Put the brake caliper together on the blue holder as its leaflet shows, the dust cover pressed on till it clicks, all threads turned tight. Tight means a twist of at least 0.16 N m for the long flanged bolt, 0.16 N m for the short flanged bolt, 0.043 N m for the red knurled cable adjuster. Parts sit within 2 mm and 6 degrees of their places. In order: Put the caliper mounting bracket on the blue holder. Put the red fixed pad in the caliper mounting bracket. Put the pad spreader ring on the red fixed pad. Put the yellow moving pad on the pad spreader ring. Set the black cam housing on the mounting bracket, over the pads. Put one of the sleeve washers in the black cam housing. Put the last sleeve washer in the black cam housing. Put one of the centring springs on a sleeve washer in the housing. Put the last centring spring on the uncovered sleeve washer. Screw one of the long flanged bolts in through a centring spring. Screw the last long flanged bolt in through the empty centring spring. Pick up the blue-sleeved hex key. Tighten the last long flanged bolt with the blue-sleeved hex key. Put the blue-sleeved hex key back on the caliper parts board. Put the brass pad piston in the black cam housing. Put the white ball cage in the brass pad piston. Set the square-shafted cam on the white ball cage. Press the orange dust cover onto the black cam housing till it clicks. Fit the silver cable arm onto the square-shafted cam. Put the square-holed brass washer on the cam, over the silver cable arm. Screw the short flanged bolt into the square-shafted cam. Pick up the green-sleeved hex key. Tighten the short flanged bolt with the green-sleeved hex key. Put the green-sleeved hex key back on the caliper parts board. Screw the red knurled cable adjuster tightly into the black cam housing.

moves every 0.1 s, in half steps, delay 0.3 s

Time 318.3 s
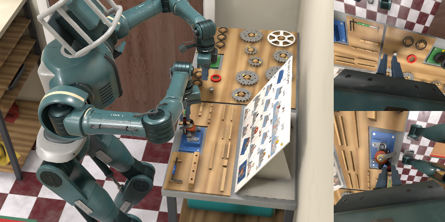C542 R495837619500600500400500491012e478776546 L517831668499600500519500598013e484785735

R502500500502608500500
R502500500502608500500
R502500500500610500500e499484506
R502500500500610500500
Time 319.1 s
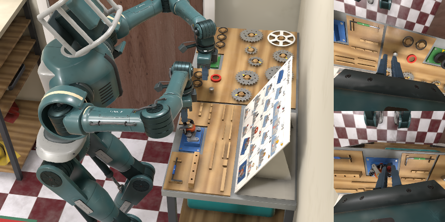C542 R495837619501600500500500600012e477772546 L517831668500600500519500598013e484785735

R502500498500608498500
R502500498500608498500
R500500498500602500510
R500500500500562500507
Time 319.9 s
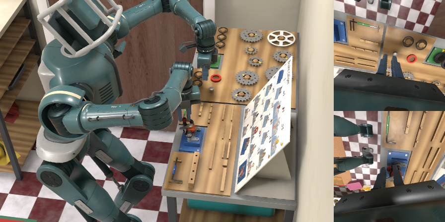C542 R495838619501600500599499515019e476766548 L517831667499600500519500598013e484784735

R500500500500412500500
R500500500500394500500
R500500500500392500500
R500500500500392500500
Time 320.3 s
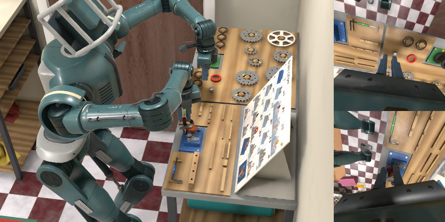C542 R495838619501600500592499538019e476766548 L517831668499600500519500598013e484784735

R500500500500392500500
R500500500500392498500
R500500500500390498500
R500500500498390500500e500504498
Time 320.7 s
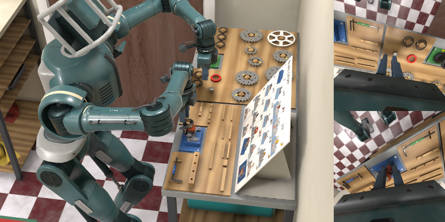C542 R495837619501600500534500594019e477770547 L517831668499600500519500598013e484784735

R500500500498392500500
R500500502500392500500
R500500500500392500500
R500500500500392500500
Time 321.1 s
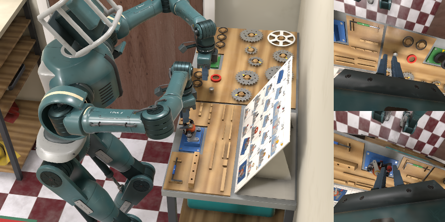C542 R495838619501600499454501589019e477773546 L517831668499600500519500598013e484785735

R500500500500390500500
R500500500500390500500
R500502500500392502500
R500502500498392500500
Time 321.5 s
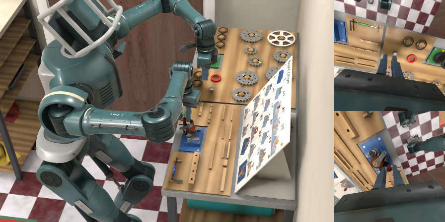C542 R495837619501600500403501526019e477775546 L517831668499600500519500598013e484785734

R500500500500392500500e500500500
R500500500500392500500
R502500500500392500500
R500500500500390500500
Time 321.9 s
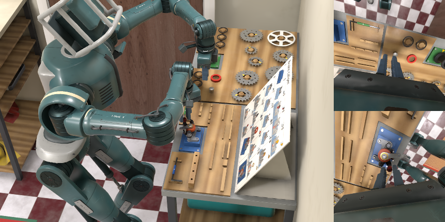C542 R496838619501600500416501446019e478778546 L517831668499600500519500598013e484785734

R500500500500398500500
R500500500500436500500
hold
hold
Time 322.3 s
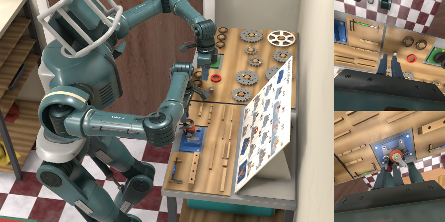C542 R496838619501600500482500402019e478779545 L517831668499600500519500598013e484785734

hold
R500500500500500500488
hold
hold
hold
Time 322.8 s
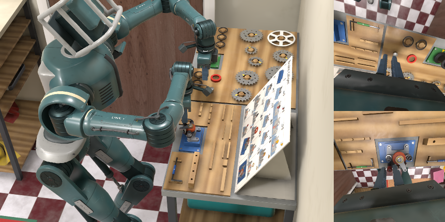C542 R496837619501600500501500400019e478780545 L517831668499600500519500598013e484785734

R500500500500526500500
R500500500500570500500
R500500500500598500500
R500500500500606500500
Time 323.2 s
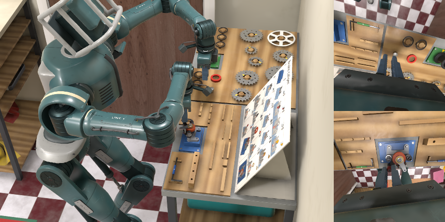C542 R496837619501600500501500400012e478780545 L517831668499600500519500598013e484785734

R500500500500608500500e501490504
R500500500500610500500
R500500500500610500500
R500500502500608500500
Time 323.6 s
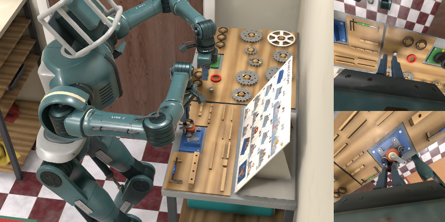C542 R496838619501600500440500420012e478779546 L517831667499600500519500598013e484785734

R500500502500608500500e498486502
R500500502502608498500
R500500502502608498500
R502500502502608500500
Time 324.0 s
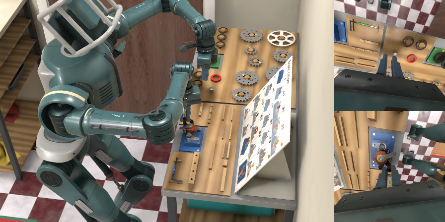C542 R496838619501600500400500491012e478777546 L517831667499600500519500598013e484784735

R502500502500608500500
R502500500500610500500
R502500500500610498500e496480501
R502502500500608498500
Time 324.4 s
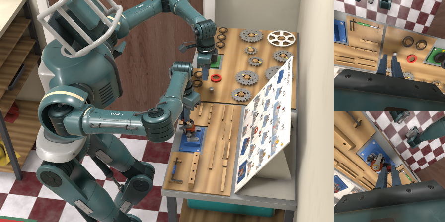C542 R495838619501600500426501567012e477775546 L517831667499600500519500598013e484785735

R502500500500608500500
R502500500500610500500
R502500500500610500500
R502500500500608498500
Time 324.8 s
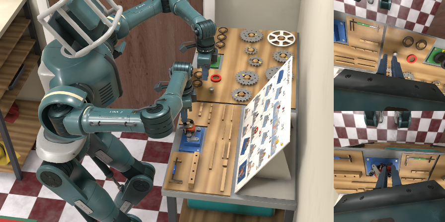C542 R495838619501600500500500600012e477772547 L517831668499600500519500598013e484785735

R502500498500608500500
R502500498500610500500
R502500498500584500510e497480505
R500500500500538498507
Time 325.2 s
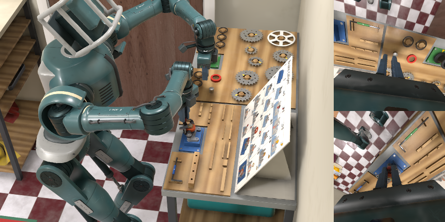C542 R495838619501600500574500568012e477769547 L517831668499600500519500598013e484785735

R498500502500510500500
hold
R500500500500474500500
R500500500500430500500
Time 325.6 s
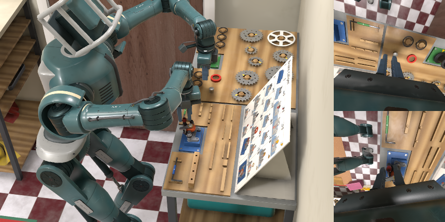C542 R496838619501600500599499515022e476766548 L517831667499600500519500598013e484784734

R500500498500400500500
R500500500500392500500
R500500500500392500500
R502500500500392500500
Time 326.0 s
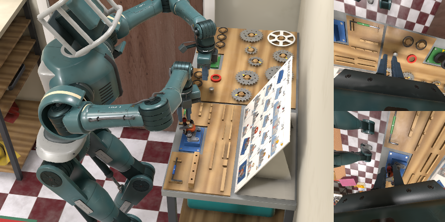C542 R495838619501600499592499538019e476767548 L517831668499600500519500598013e484785735

R502500500500392500500
R500500500500392500500
R500500500500390498500
R500500500500390498500
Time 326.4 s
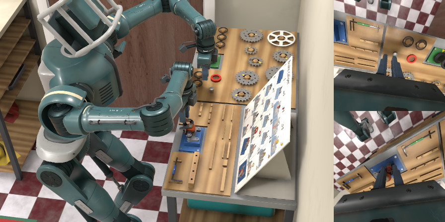C542 R496838619501600500535500594019e477771547 L517831668499600500519500598013e484785735

R498500500500392500500
R500500500500392500500
R500500500498392500500
R500500500498392500500e500502500
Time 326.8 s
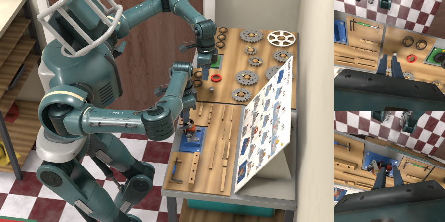C542 R496838619501600500454501589019e477774546 L517831668499600500519500598013e484785735

R500502502500392500500
R500500500500392500500
R500500500500392500500
R500500500500392500500
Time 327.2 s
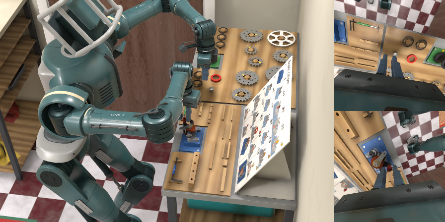C542 R496838619501600500403501526019e478776546 L517831668499600500519500598013e484785735

R500500500500390500500
R500500500498390500500
R500500500498392500500
R500500500500392500500
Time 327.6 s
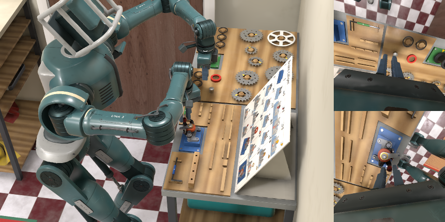C542 R496838619501600500415501447019e478778546 L517831668499600500519500598013e484785735

R500500500500416500500
R500500500500460500500
hold
hold
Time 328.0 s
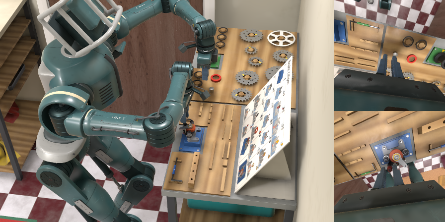C542 R496838619501600500483500402019e478780545 L517831668499600500519500598013e484785735

R500502500500500500488
hold
R500500500
hold
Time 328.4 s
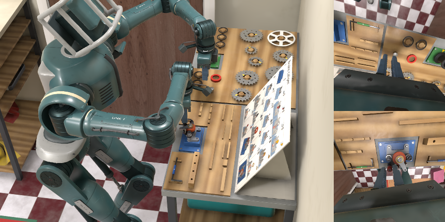C542 R496838619501600500500500400019e478781545 L517831668499600500519500598013e484785734

R500500500500508500500
R500500500500546500500e501492504
R500500500500586500500
R500500500500606500500
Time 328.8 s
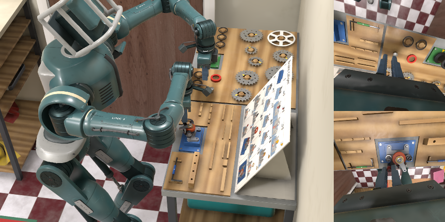C542 R496838619501600500500500400012e478781545 L517831668499600500519500598013e484785735

R500500500500608500500
R500500500500608500500e498486498
R500500500502608500500
R500500500500610500500
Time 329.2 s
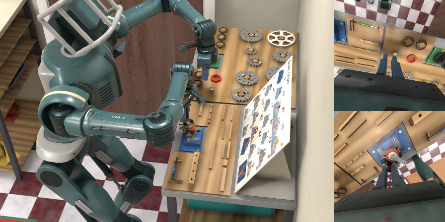C542 R496838619501600500439500420012e478779546 L517831667499600500519500598013e484784735

R500500500500610500500
R500500500500608500500
R500500500500608500500
R500500500500608498500
